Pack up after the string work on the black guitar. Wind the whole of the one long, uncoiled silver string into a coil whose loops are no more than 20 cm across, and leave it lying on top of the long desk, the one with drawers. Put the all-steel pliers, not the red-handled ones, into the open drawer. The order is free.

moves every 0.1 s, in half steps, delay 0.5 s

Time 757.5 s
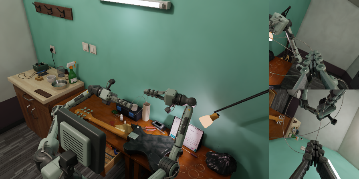C531 R520639471406505534488402483000e545695399 L496639439580500440454436438000e384694490

R504502495460498530500
R504502495460500530500
R501500494460500530500
R502500493462502529500
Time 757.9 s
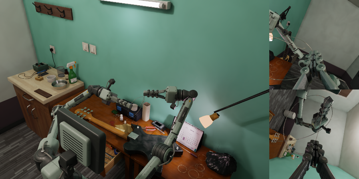C531 R519640469400501510498400497000e538682403 L496639439580500440454436438000e384694490

R504502492469514516500
R504502489478526501500
R503500488484532492500
R503500490489530488500
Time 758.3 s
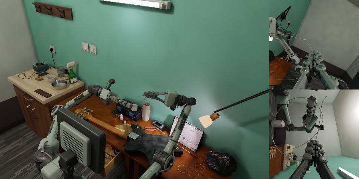C531 R519640468402482512520406527000e541700403 L496639439580500440454436438000e384694490

R502500493494518492500
R500500497499506496500
hold
R500500500
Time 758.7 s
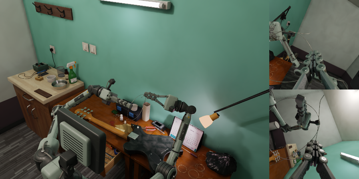C531 R520640466407482532530413539000e547712395 L496639439580500440454436438000e384694490

hold
hold
hold
hold
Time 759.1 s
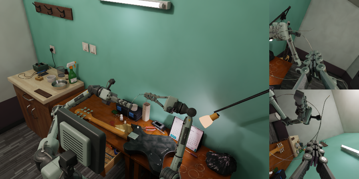C531 R520640465409487540530413539000e550713392 L496639439580500440454436438000e384694490

hold
hold
hold
hold
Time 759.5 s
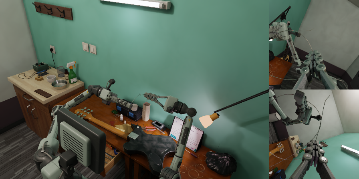C531 R520640465409487540530413539000e550713392 L496639439580500440454436438000e384694490

hold
hold
hold
hold
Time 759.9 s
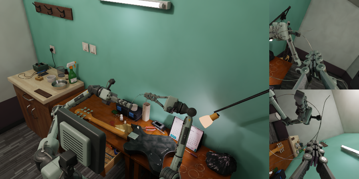C531 R520640465409487540530413539000e550713392 L496639439580500440454436438000e384694490

hold
hold
hold
hold
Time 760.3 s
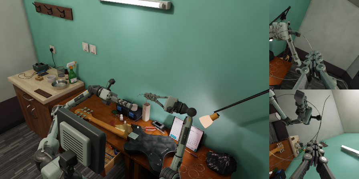C531 R520640465409487540530413539000e550713392 L496639439580500440454436438000e384694490

hold
L500500500500500500520
hold
hold
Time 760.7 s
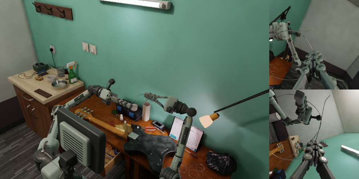C531 R520640465409487540530413539000e550713392 L496639439580500440454436438000e384694490

hold
hold
hold
hold
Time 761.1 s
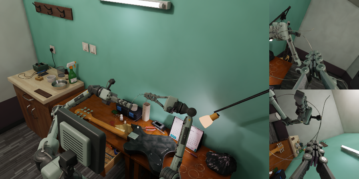C531 R520640465409487540530413539000e550713392 L496639439580500440454436438000e384694490

hold
L497500502
L482500513
L468500524498500501506
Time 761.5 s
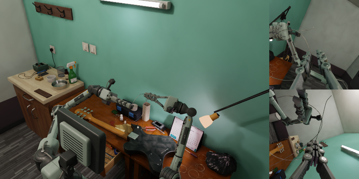C531 R520640465409487540530413539000e550713392 L496639439580500440454436438020e384694490

L467500530494498502500
L478498531486494505500
L500498530471488514500
L519496528455484524500
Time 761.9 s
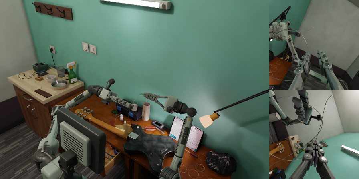C531 R520640465409487540530413539000e550713392 L494639440580500440454436438020e382695490

L528496527448482527500
L529494528446480528500
L528494527448478527500
L526496525452480523500
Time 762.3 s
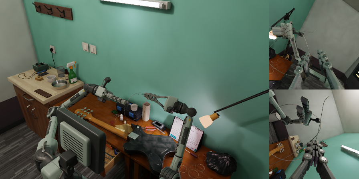C531 R520640465409487540530413539000e550713392 L490639447583498444461426445026e375696488

L520498520463484518500
L514498515475490514500
L506498508488494507500
hold
